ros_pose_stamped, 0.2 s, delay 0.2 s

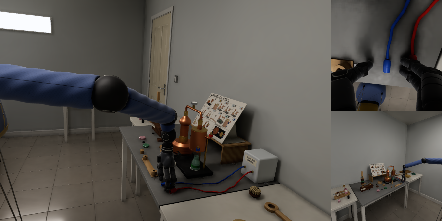R 919 -183 22, 0 1 -100, 6 -100 -1, 71, tips 0 -48 177, 15 45 177, -15 45 177. Base. Camera 522 -1131 656, 36 90 -23, 93 -35 7
pose: {position: {x: 0.9189, y: -0.1832, z: 0.0220}, orientation: {x: -1.000, y: -0.030, z: 0.000, w: 0.004}}
gripper: {position: 0.0706}
thumb: {thumb_x: 0.0000, thumb_y: -0.0480, thumb_z: 0.1766}
index: {index_x: 0.0152, index_y: 0.0447, index_z: 0.1774}
middle: {middle_x: -0.0152, middle_y: 0.0454, middle_z: 0.1774}
base: {forward: 0.0000, left: 0.0000, turn_left: 0.000}

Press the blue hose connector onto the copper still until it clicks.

pose: {position: {x: 0.9193, y: -0.1853, z: 0.0226}, orientation: {x: -1.000, y: -0.030, z: 0.001, w: 0.005}}
gripper: {position: 0.0390}
thumb: {thumb_x: 0.0000, thumb_y: -0.0323, thumb_z: 0.1582}
index: {index_x: 0.0152, index_y: 0.0282, index_z: 0.1600}
middle: {middle_x: -0.0152, middle_y: 0.0281, middle_z: 0.1600}
base: {forward: -0.0001, left: -0.0001, turn_left: 0.000}
